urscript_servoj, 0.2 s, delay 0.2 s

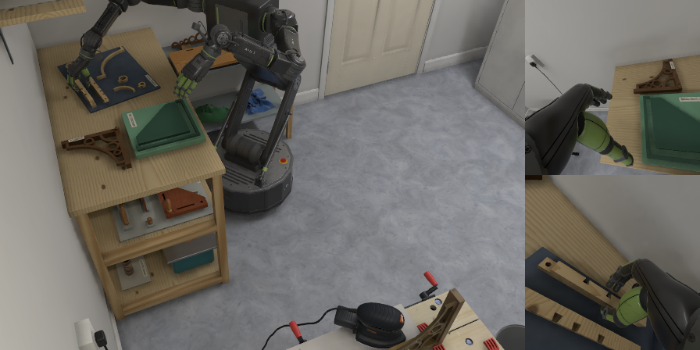R joints 93 73 -114 80 67 -40 47, 529 -541 43, 0 0 -100, 91 -41 0, 31, tips 15 24 124, 24 70 125, 6 70 125, -10 40 66, -21 39 60. L joints 89 38 -58 90 76 -82 45, 565 122 316, -6 -30 -95, -98 18 0, 96, tips 15 12 123, 21 -106 124, 4 -106 125, -13 -107 122, -28 -104 102. Torso joints 386. Base. Camera 1728 1132 1370, -61 -36 -71, -52 86 0
servoj([1.6218, 1.2758, -1.9871, 1.3898, 1.1682, -0.6918, 0.8148]) # right
rq_move(172) # right
set_thumb([0.015, 0.024, 0.124]) # right
set_index([0.024, 0.070, 0.125]) # right
set_middle([0.006, 0.070, 0.125]) # right
set_ring([-0.010, 0.040, 0.066]) # right
set_little([-0.021, 0.039, 0.060]) # right
servoj([1.5447, 0.6604, -1.0144, 1.5720, 1.3352, -1.4333, 0.7799]) # left
rq_move(0) # left
set_thumb([0.015, 0.012, 0.123]) # left
set_index([0.021, -0.106, 0.124]) # left
set_middle([0.004, -0.106, 0.125]) # left
set_ring([-0.013, -0.107, 0.122]) # left
set_little([-0.028, -0.104, 0.102]) # left
set_torso([0.386])
set_base([0.000, 0.000, 0.0000])

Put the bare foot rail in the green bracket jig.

servoj([1.6006, 1.2674, -1.9894, 1.3793, 1.1595, -0.6712, 0.8287]) # right
set_middle([0.006, 0.069, 0.125]) # right
set_ring([-0.010, 0.040, 0.065]) # right
servoj([1.5441, 0.6609, -1.0147, 1.5728, 1.3353, -1.4338, 0.7804]) # left
set_base([0.000, 0.000, 0.0001])
